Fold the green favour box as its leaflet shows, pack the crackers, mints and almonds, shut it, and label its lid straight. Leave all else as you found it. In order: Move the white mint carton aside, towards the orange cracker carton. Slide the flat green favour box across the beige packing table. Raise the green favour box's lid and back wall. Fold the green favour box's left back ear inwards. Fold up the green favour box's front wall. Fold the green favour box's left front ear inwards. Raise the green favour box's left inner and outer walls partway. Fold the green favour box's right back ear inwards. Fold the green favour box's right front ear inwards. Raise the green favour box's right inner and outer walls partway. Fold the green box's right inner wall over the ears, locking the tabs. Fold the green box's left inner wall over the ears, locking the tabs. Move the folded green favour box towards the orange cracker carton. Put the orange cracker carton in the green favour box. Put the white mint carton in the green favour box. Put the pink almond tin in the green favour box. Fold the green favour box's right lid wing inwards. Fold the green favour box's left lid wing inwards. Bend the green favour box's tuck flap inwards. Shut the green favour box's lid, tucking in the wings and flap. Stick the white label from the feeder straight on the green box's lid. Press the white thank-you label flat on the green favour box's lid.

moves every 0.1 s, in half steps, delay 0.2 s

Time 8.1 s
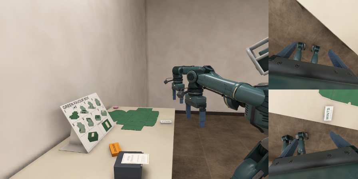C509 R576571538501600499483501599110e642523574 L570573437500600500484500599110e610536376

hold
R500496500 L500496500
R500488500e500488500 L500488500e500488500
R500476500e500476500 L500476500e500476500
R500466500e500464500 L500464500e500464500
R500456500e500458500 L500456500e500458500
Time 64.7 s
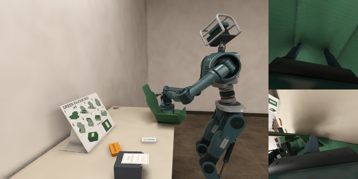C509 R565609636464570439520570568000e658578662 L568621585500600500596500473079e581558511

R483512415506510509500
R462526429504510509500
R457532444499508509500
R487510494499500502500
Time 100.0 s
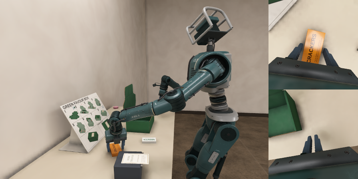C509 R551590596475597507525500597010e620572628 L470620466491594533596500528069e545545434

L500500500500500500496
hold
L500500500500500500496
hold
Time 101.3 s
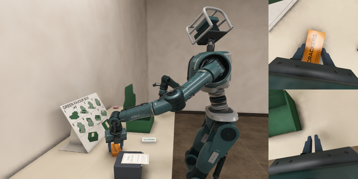C509 R551590596475597507525500597010e620572628 L470620466491594533596500528054e545545434

L500458500
L501418503
R500500500 L505394508498496499506
L515400521498492499500
L530422545498484499500e514466464
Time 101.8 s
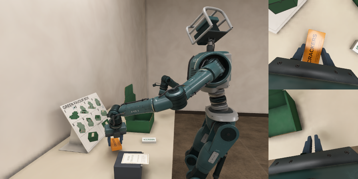C509 R551590596475597507525500597010e620572628 L470610467490594533596500528053e546542430

L549450569498476496500e512478474
L558474584499472494500e506490487
L559486590498470496500
L559490590498468496500
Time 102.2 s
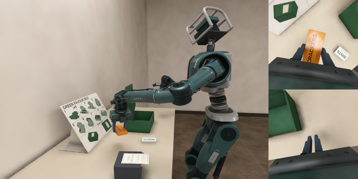C509 R551590596475597507525500597010e620572628 L479595480487595529590499543053e548535422

L560490588498468496500
L560490588498468496500
L559490590496468495500
L556492590496468495500
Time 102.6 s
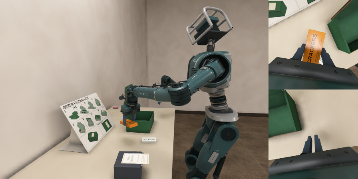C509 R551590596475597507525500597010e620572628 L492592498483596523578499563053e547536425

L552492593498470496500
L548496597498470496500
L539498598498472496500e465516585
L530500602498472496500e468514596
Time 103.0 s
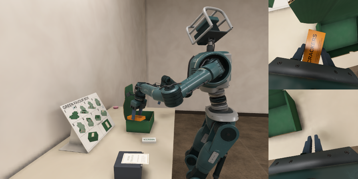C509 R551590596475597507525500597010e620572628 L503591518481597517562498578053e540541438

L523500605499474497500e474514604
L521504606499474497500e482514610
L516506605498476499500e487508613
L516506605497476498500
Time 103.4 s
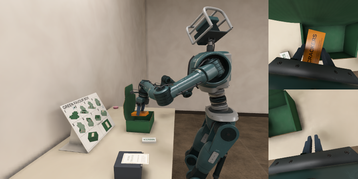C509 R551590596475597507525500597010e620572628 L509591540481597512546498589053e535544460

L516504605498476496500
L517504601499478497500
L513504591498480499500
L508502558500488500500
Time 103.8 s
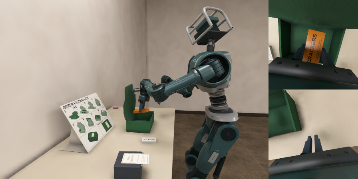C509 R551590596475597507525500597010e620572628 L512592561482598506530500595053e536544484

L503500521
hold
L499500497500500500500
L498504499
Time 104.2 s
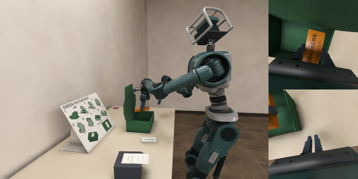C509 R551590596475597507525500597010e620572628 L513593569481598505525500597053e537544492

L498530499
L498560499
L498580499
L498584499e516526505
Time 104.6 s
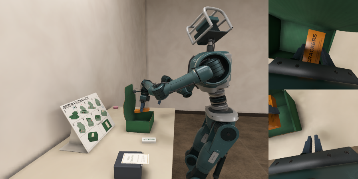C509 R551590596475597507525500597010e620572628 L513597569481598505524500597053e538545492

L500572500
L500558500
L500542500
L500530500500500500512
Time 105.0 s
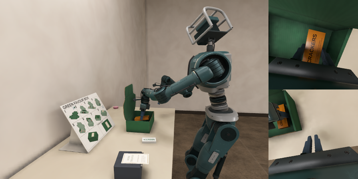C509 R551590596475597507525500597010e620572628 L513613569481598505524500597053e541550493

L500516500
hold
L500500500
hold
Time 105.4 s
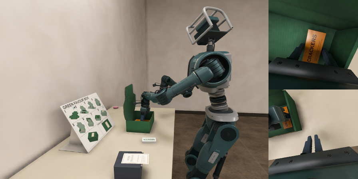C509 R551590596475597507525500597010e620572628 L513619569482598505524500597065e543553495

hold
L500460500
L500418500
L498394499
L500396496e473458487
L502404475500498500500e472462470
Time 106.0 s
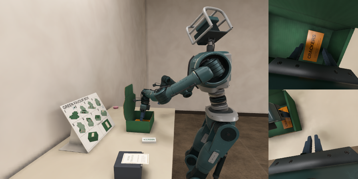C509 R551590596475597507525500597010e620572628 L513610569481598505524500597065e541550493

L503418450500496500504
L504442422
L505460406498496499506
L507472396498494499500
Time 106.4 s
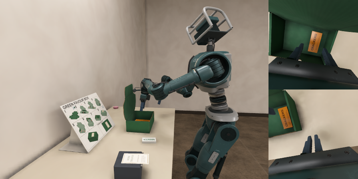C509 R551590596475597506525500597010e620572628 L513590564481598505523500597066e536543487

L507476393498492499503
L508486391498494499500e505496399
L507496393500494500500e513496394
L507512393501494498500
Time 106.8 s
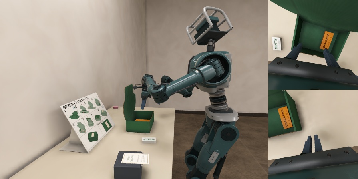C509 R551590596475597506525500597010e620572628 L514582540481598504519500598075e534543462

L507524393499494497505
L506538397498494499500
L506546404498494499500
L506552404500494500500
